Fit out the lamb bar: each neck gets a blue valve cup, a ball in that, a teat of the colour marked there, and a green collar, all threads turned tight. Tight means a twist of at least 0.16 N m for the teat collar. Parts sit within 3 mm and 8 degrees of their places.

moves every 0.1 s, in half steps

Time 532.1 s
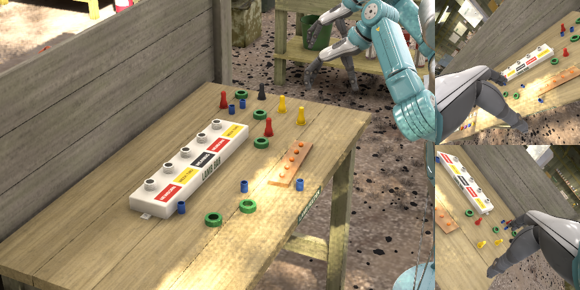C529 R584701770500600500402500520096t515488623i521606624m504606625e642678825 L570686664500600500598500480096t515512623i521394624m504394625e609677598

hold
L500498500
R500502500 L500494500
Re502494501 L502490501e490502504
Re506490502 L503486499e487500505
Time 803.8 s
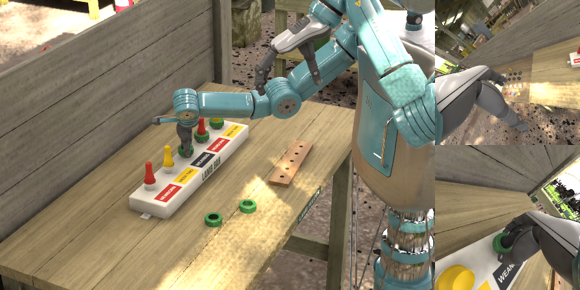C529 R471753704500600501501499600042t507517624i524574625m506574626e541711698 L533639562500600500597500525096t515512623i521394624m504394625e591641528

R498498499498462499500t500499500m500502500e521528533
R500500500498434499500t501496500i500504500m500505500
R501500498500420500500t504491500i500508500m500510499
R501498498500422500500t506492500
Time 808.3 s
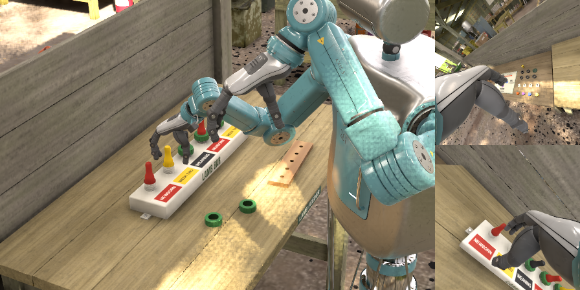C529 R466734655500600500408500539069t515505624i524589625m506589625e536725682 L511639517500600500597500526096t515512623i521394624m504394625e569641483

R535516495500462500500
R536516496500462500500
R535516495501460498500
R535516495501460498500
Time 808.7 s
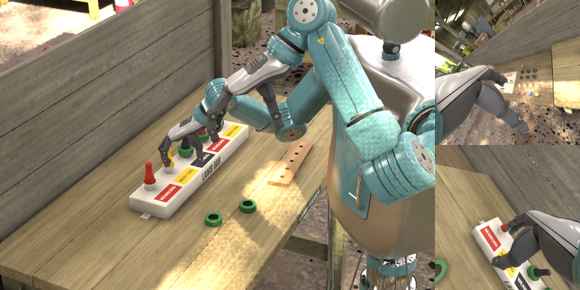C529 R473737654500600501401500510069t515505624i524589625m506589625e545726690 L511639517500600500597500526096t515512623i521394624m504394625e569641483

R535516495498462499500
R536514496498462499500
R536514496500462500500
R535516495500460500500
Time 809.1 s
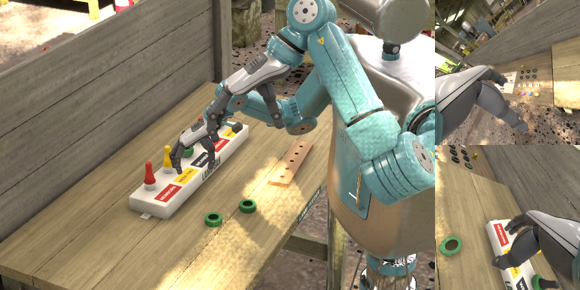C529 R480740653500600500401500485069t515505624i524589625m506589625e553725699 L511639517500600500597500526096t515512623i521394624m504394625e569641483

R534516497500460500500
R535516495500462500500
R535516495498462499500
R535516495499462497500
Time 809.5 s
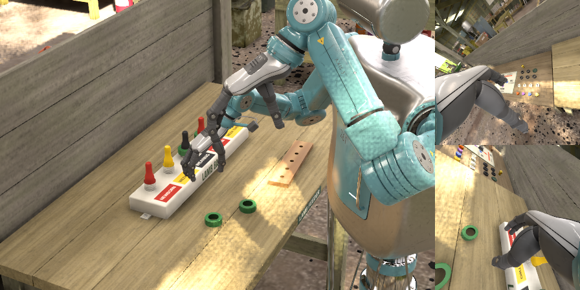C529 R489744652500600500411500453069t515505624i524589625m506589625e560722706 L511639517500600500597500526096t515512623i521394624m504394625e569641483

R534514497501462498500
R535516495500460500500
R536516496500460500500
R536516496500462500500
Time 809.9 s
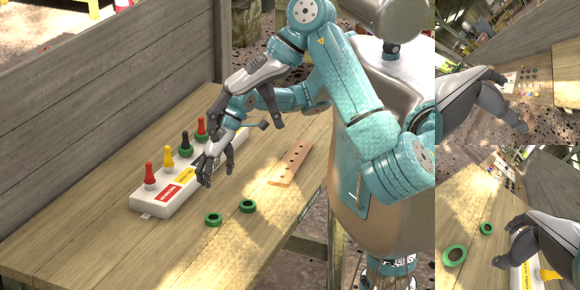C529 R495747651500600500426500432069t515505624i524589625m506589625e565718713 L511639517500600500597500526096t515512623i521394624m504394625e569641483

R535514495500462500500
R535516495498462499500
R535516495499462497500e506484516
R534516497501460498500
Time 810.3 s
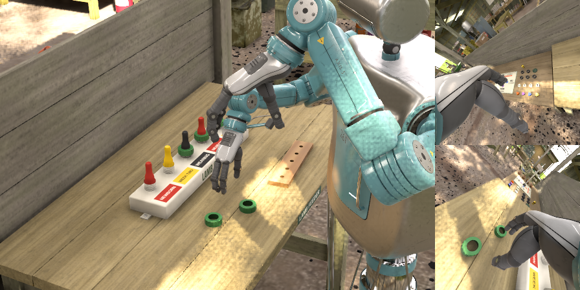C529 R504750650500600500452500412069t515505624i524589625m506589625e567713717 L511639517500600500597500526096t515512623i521394624m504394625e569641483

R535518495500460500500
R535520495500462500500
R536524496500462500500
R539530495500464500500
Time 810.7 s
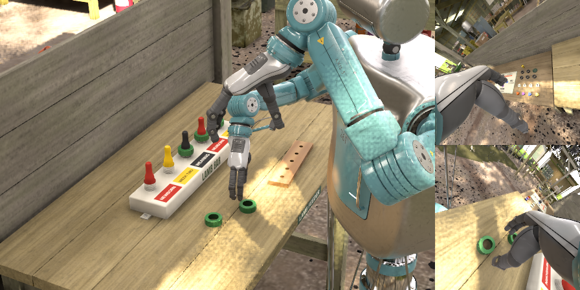C529 R512755649500600500479500402069t515505624i524589625m506589625e567710720 L511639517500600500597500526096t515512623i521394624m504394625e569641483

R532532496500476500500
R520528498501488498500
R509516499
hold
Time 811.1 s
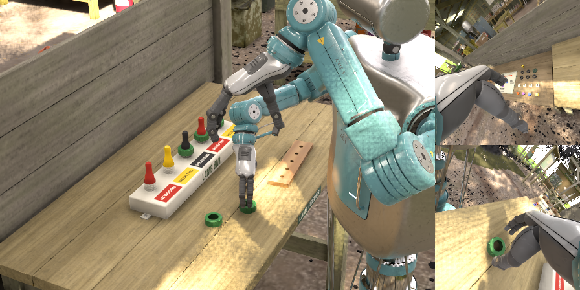C529 R515760649500600500487500401069t515505624i524589625m506589625e568710720 L511639517500600500597500526096t515512623i521394624m504394625e569641483

hold
hold
R498510499t500508500i500494500m500494500
R498522499t500513500i500488500m500489500
R500532500t500514500i500488500m500488500
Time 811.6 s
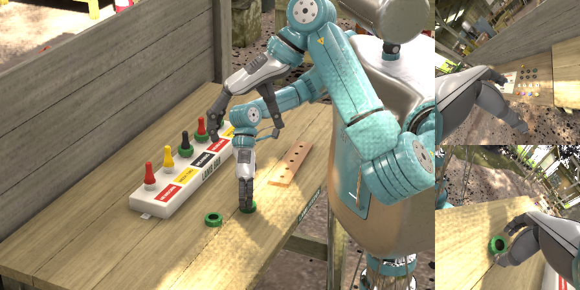C529 R515763648500600500487500401052t515514624i524581625m506581625e568711720 L511639517500600500597500526096t515512623i521394624m504394625e569641483

R500534500t500510500i500489500m500488500
R500526500t500502500i500499500m500499500
R500516500t501506499i499498499m500499499
Rt501512498i499496499m500498499
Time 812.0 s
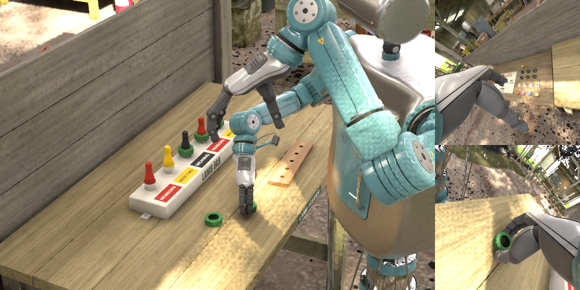C529 R515768648500600500487500401042t515520624i524577625m506576625e569713718 L511639517500600500597500526096t515512623i521394624m504394625e569641483

Ri499494499m500496499
Rt501511498i499492499m500494499
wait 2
R499490502
R495476502e497496503
